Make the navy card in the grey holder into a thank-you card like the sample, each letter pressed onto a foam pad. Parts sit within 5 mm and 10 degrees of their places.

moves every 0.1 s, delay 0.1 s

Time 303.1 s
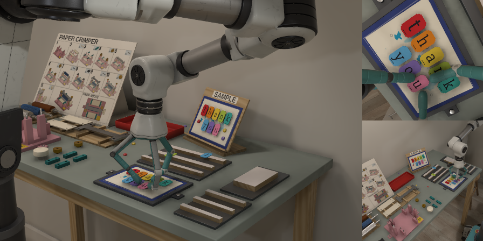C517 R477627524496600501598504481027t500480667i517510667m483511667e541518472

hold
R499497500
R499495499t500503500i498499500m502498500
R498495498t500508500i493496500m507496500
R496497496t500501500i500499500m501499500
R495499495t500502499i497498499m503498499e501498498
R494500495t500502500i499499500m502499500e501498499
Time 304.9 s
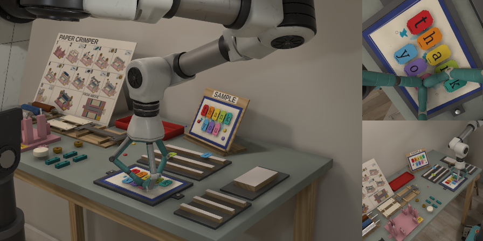C517 R475628522495600501598505482002t500493665i507504665m494503665e541518472

R501496499
R500490502
R495483516t500498501i501500501m498501501
R488480535t500494501i505503502m495503501
R481484557500501500500t500492501i507504502m492505501
R477490573t500493501
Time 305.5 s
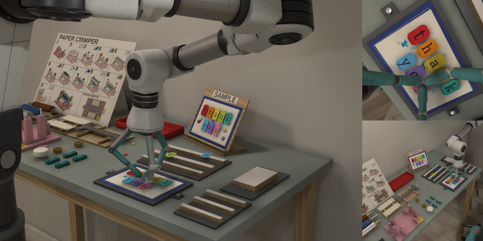C517 R474624529495600501598505481009t500488667i510506667m491505667e541516475

R474495582e465505559
R473497585500501500500t500499500e460505559
R473499585501502500500
R474499582
R476502572
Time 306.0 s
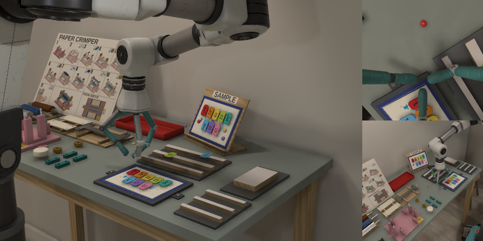C517 R464622562495600500598505479019t500483667i514508667m486508667e526518499

R481504558
R488503537
hold
R498500505
hold
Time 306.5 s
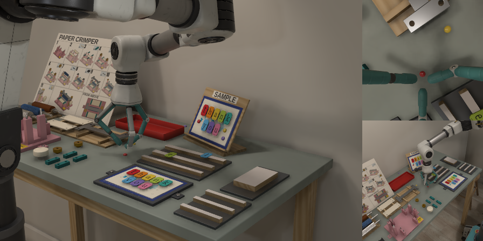C517 R458623581495600500598505479019t500483667i514508667m486508667e511522512

hold
R498508500
R497515500500501500500
R497519500
R498517500
